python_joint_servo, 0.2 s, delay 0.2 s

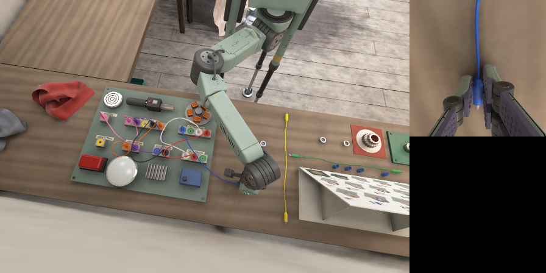R joints 44 103 -90 78 -76 91 136, 820 -33 23, 0 3 -100, -98 19 0, 11. Torso joints 567. Base. Camera 932 -192 772, -35 -1 -94, -12 99 4
arm.servo_j([0.764, 1.799, -1.575, 1.365, -1.322, 1.591, 2.367])
arm.gripper.move(0.011)
torso.move(0.567)
base.move(0.000, 0.000, 0.000)

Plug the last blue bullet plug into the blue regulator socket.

arm.servo_j([0.865, 1.897, -1.466, 1.416, -1.312, 1.605, 2.179])
arm.gripper.move(0.009)
